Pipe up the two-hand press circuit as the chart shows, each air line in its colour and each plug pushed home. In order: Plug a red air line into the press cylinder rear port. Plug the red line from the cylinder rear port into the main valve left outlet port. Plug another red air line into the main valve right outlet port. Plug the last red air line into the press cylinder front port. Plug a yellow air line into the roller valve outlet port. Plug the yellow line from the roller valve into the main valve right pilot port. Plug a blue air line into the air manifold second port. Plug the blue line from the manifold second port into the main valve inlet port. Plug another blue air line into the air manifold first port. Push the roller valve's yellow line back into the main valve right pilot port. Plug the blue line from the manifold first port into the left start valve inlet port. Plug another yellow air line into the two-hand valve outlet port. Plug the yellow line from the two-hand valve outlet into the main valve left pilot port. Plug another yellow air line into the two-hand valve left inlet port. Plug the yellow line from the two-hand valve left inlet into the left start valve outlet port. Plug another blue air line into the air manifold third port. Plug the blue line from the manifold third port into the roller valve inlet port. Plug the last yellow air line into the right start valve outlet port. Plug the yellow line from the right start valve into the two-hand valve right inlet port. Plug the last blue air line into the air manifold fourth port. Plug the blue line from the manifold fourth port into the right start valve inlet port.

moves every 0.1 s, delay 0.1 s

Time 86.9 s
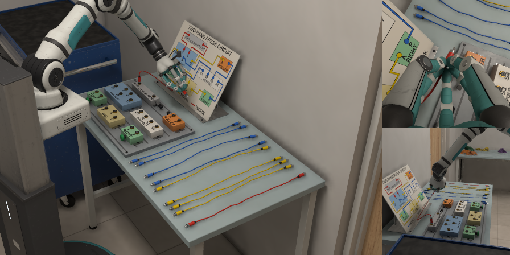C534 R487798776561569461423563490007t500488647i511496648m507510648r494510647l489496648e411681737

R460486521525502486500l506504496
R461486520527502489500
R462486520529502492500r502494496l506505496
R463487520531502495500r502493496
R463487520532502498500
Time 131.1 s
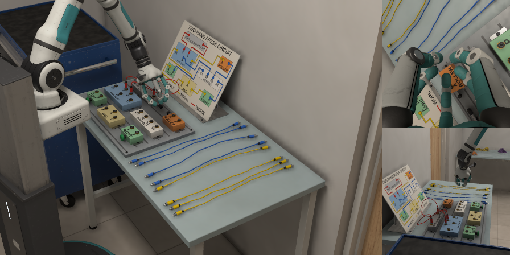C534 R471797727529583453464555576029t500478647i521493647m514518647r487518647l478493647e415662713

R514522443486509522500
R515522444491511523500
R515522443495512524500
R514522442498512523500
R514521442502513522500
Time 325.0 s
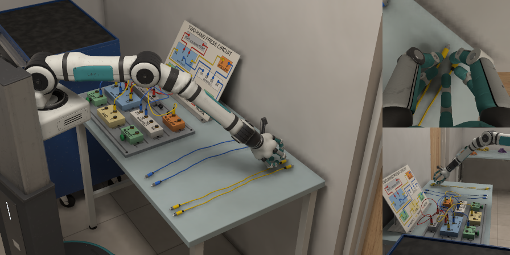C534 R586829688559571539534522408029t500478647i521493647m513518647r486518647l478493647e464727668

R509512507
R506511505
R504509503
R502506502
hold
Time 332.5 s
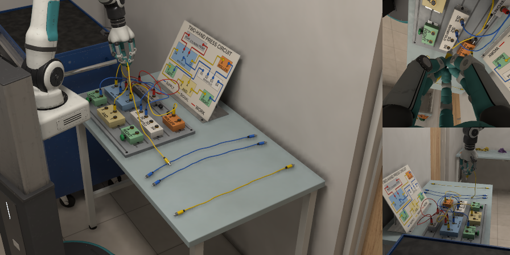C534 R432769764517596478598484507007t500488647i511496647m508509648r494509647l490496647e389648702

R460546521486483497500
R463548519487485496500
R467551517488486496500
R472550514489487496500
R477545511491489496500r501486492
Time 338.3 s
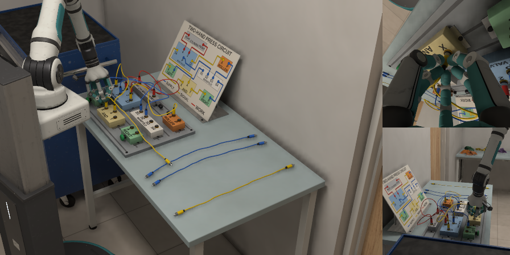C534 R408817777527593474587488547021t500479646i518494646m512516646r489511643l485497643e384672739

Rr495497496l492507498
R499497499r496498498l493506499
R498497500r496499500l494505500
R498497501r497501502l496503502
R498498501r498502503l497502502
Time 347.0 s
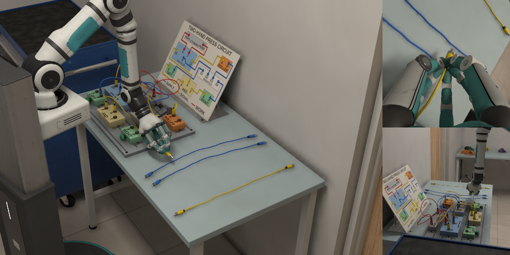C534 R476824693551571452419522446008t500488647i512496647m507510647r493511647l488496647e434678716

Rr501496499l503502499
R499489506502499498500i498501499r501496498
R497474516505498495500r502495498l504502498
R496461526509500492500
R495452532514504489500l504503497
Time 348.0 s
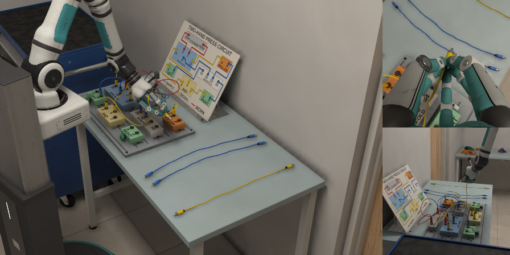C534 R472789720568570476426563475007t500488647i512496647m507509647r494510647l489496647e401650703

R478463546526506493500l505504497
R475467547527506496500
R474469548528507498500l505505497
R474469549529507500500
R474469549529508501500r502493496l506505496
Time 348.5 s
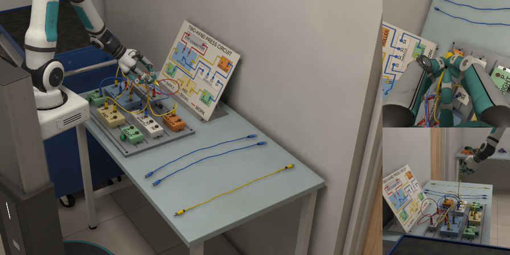C534 R459769748573568502433571521007t500488647i512496647m507509647r494509647l489496647e385644691

R474469549529508503500
R475469549529509506500
R475469549529509508500l506505496
R474471550528509509500r501492496
R470481549525509510500l506506496
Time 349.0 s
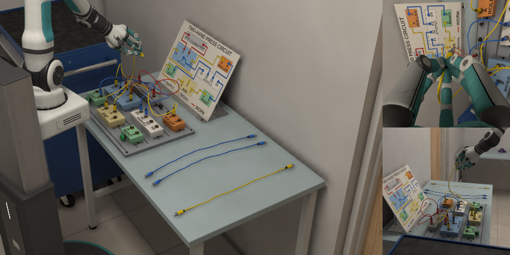C534 R444752776570566527436541565007t500488647i512496647m508509647r494509647l490496647e380642686

R465497547521508512500
R462516541516508514500l507506496
R462533532511509514500r501492497
R463543526508509514500
R463547523506510514500
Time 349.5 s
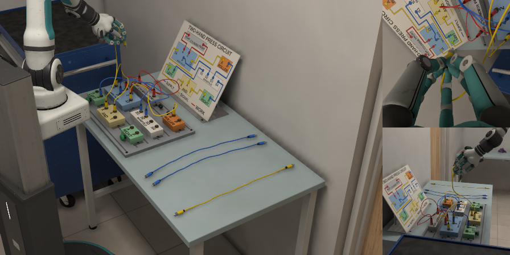C534 R424759800560571537445503584007t500488647i512496647m508509647r494509647l490496647e379647703

R463548522505510513500r501491496
R463548520505510512500l507507495
R465550515504510511500
R467553508502511511500r500491496l508507495
R471551502501510509500
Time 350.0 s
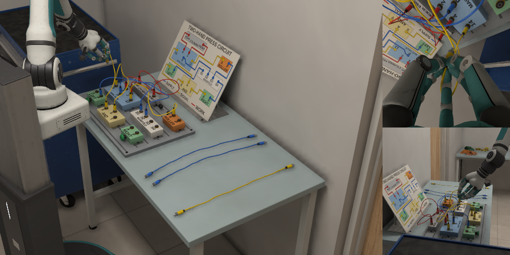C534 R403787811550581532465485593007t500488647i512496647m508509647r494509647l490496647e374660727

R477546497500508507500
R482538494499505505500l508507494
R487530493498502502500
R491519495498500501500r500490495
R496507497
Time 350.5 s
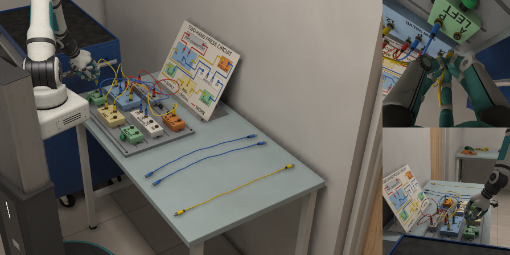C534 R392810809546586525477484596007t500488647i512496647m508509647r494509647l490496647e369671738

R500500498500499500500l508508494
hold
Rr499490496
R500499499l509508494
R499501498500500499500
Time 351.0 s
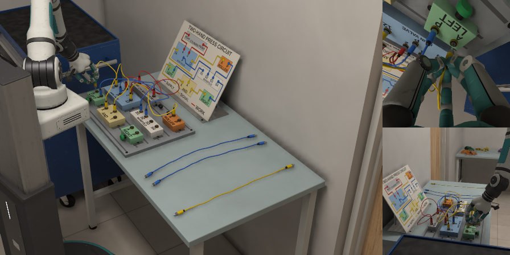C534 R392811809545586525477485596007t500488647i512496647m508509647r494509646l490496647e369671738

R498504496502500497500
R499507496503500496500
R502507500
R503505503
R501504501r499489496l509509493
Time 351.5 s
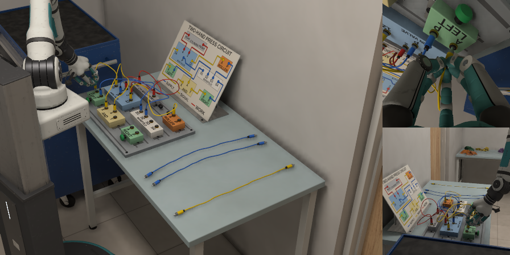C534 R392814809549583527476483596007t500488647i512496647m508509647r494509647l490496647e368674741

R499503498
R499501498501499500500
Rl510509493
hold
hold
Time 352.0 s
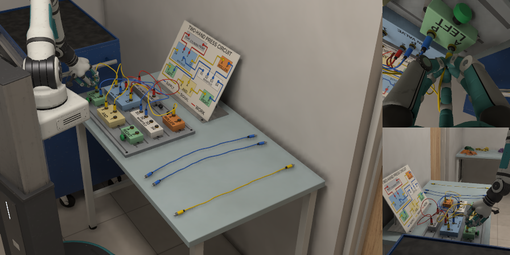C534 R392815810549583528475483595007t500488647i512496647m508509647r494508647l490496647e368675741

R501499497497500505500
R502499497494500510500
R503499498493500512500
R503500499493500512500l511510492
R501502499496500508500r499489495
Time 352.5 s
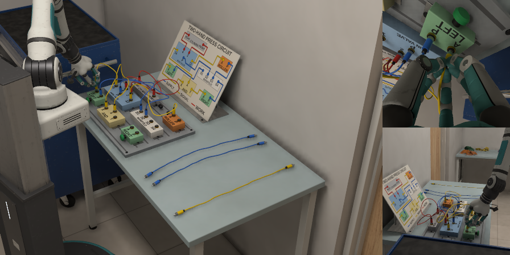C534 R392815809537591520477487597007t500488647i512496647m508509647r494508647l490496647e373673740

R500505498
R500507497
R500508498
R501509498
R501510497l510510493
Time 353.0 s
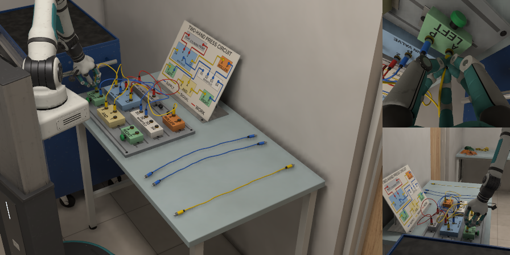C534 R392816809533593519478488597007t500488647i512496647m508509647r494509646l491496646e374673740

R501509497
R501507497l510510494
R501501498
R501496498r502498499l506504497
R501494499i497501499m498497499r503499499l502500499
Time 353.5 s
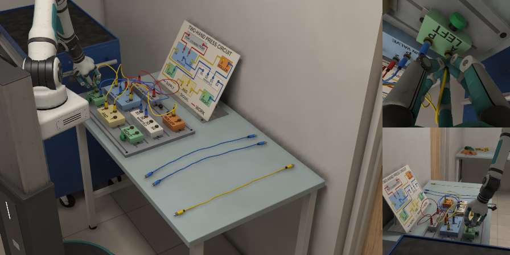C534 R392817809532593519478488597008t500489647i512496648m507510648r491508647l490498647e374673740

R500494499r502499499l501499499
R500495499i496501498l501499500
Ri498501499m499498499r501498499l501500500
hold
hold
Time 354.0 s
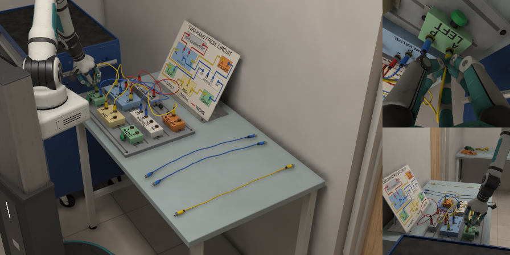C534 R392815809532593518478489597007t500488647i511496647m507509647r493510647l489497647e374672740

Rm499499499
R500498499
R500495499
R500491498l501500499
R500490498
R500491498
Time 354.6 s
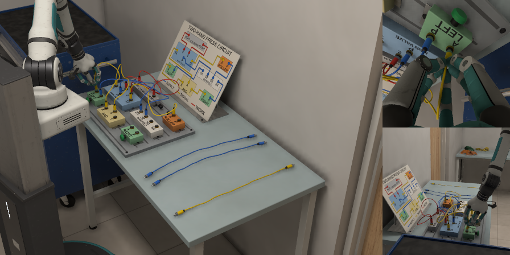C534 R392813809532593518478488597008t500488647i511496648m507510647r493510648l489497647e374671738

R500494499
R500497499
hold
hold
Rt500498499i502499499m501501499r499501499l498499499
Rt500494499i505498499m503504499r497504499l494498499
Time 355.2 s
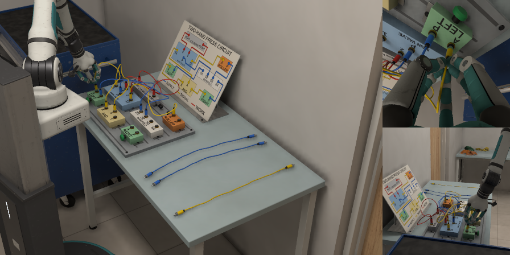C534 R392811809532593518478489597008t500488647i512496647m507510647r492510647l489497647e374670738

Rt500491499i508497499m505507499r495507499l491497499
Rt500493500r496506500l493497501
Rl495498501
hold
hold
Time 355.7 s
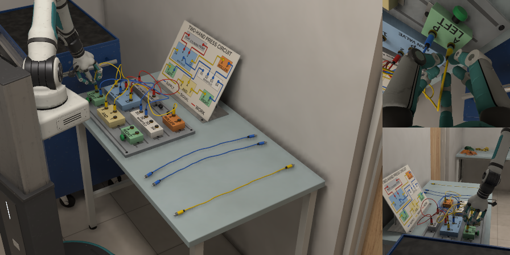C534 R392811809532593518478489597025t500480646i519494646m512517646r488517647l480493647e374670737

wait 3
R501500499498500503500
R503501501495500508500
R505502502494500511500
R505503503494500512500
R504503502493500513500
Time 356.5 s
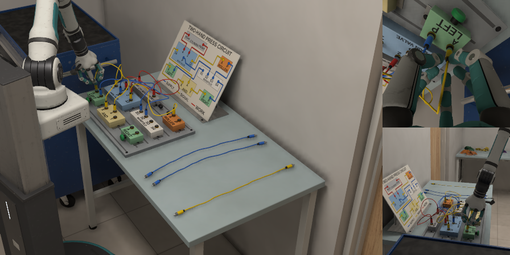C534 R393812810521597511479493598025t500480646i520493646m512517646r488517647l480493647e379672739

R504503502493500513500
R503502502495500510500
R501501500497500505500
hold
hold
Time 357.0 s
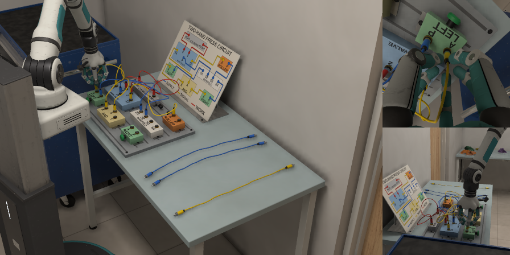C534 R394814811504600502480499598025t500480646i520493646m512517646r488517647l480493647e384675742

hold
R500502499t500503500i497501500m499498500r502497500l504501500
R500505499t500505500i496502500m498496500r503496500l505502500
R500505498i496502500r503495500l505502500
Rt500505500i495502500m497496500r503495500l505502500
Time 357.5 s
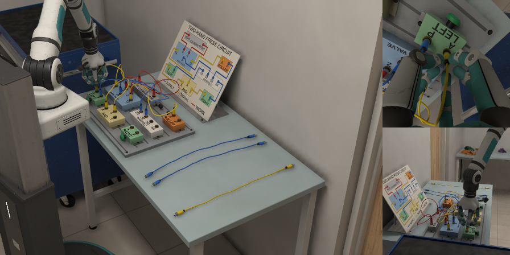C534 R394815811504600502480499598019t500483647i517494647m511515646r490514647l483494647e384676742

Rt500505500i495501500m497496500r504495500l506502500
Rt500505500i495501500m497496500r504495500
R500499499t500505500i495501500m497496500r504495499l506502499
Rt500500499i500500499m497496500r504494501l506502500
Rt500499499m496496499r505493501l508502501
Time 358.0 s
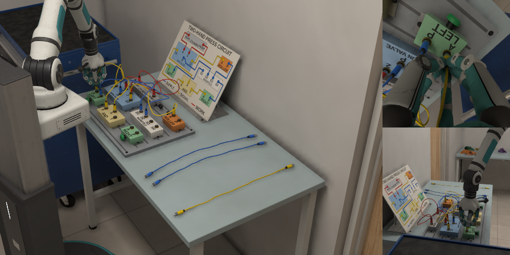C534 R394816811504600502480499598007t500489647i512496647m508510647r494509648l489496648e384676742

Rm496495499r505492499l508503500
R500502498t500501500i499500500m496496501r503495497l509504499
R500505498t500508496i490503495m493492493r509487490l514506489
R500508498r508488491
R500510498t500507497m493493493r508488494l513506492
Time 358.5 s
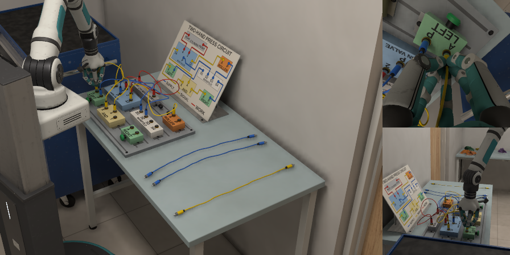C534 R394816811504600502480498598004t500488646i513496647m507507648r495507650l492496651e384677743

Ri491503496
R501507497t500505498m493493495
R501502497
R500499497
R500497498m493492494r508488492l514506492
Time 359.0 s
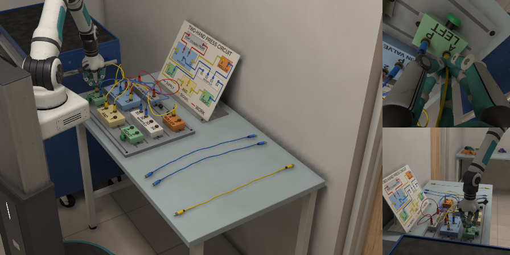C534 R394817811504600502480499598004t500489646i512496647m507508647r495507651l491496651e384677743

R500496498t500507496i490503494m492491493r509487491l516506491
Ri488503493m491490493r510485490l517507490
Rt500508495i487504492m491489492r511484489l518507489
Rt500509495i486504492m490489491r512483489l519508488
Rt500510494i485505491m489488490r513482488l521508487
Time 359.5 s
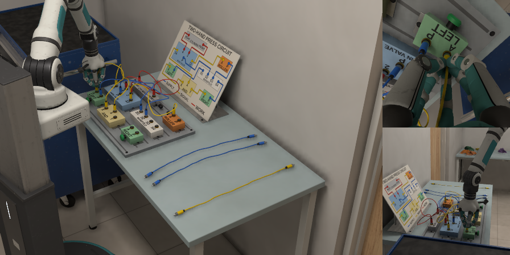C534 R394817811504600502480499598003t500489646i512496647m507507647r495507651l491496650e384677743

Rt500511494i484505490m489487489r513481487l522508486
Rt500512493i483505489m488486488r514480485l523509485
R500496498i482506488m487485487r515479484l524509484
R499495498t500513492i481506487m487484486r515478483l525510483
Rt500514491i480506486m486484485r516477482l526510482
Rt500515491i479507486m485483485r517476481l527510481
Rt500516490i478507485m485482484r517476480l528511480
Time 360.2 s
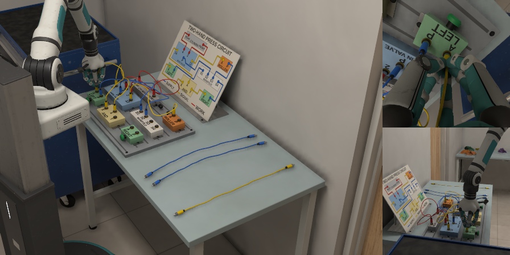C534 R394817811505600502480499598002t500489646i511496646m507506647r496506650l492496650e384677743

Ri477507484m484481483r518475479l529511479
Rt500514491i480506486m486484485r516478481l526510481
R500498498t500505496i491503493m493494493r507490490l512505490
R500499498t500494499i503499498m502506498r496505495l494499496
Rt500490501i508497501m505510500r490513499l487497498
R500497499t500491501i509497501m506510501r493509498l490498498
R500496499m504507502
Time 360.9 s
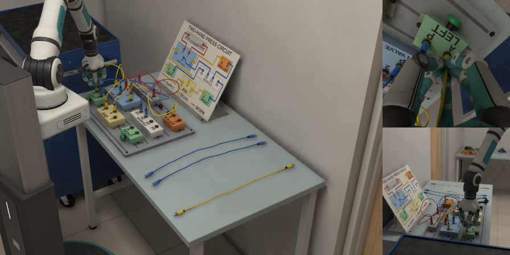C534 R394817811505600502480499598016t500483646i515495645m509512645r491513647l486495647e384677743

R500494499i503499501
R500492499
R500492498
hold
hold
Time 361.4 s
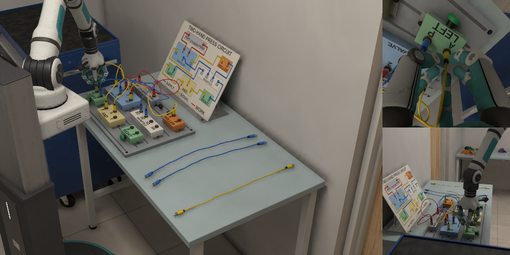C534 R394814811504600502480499598025t500479646i520494647m512516647r488516647l481494647e384675741

hold
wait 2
R500500499
R500501499
hold
hold
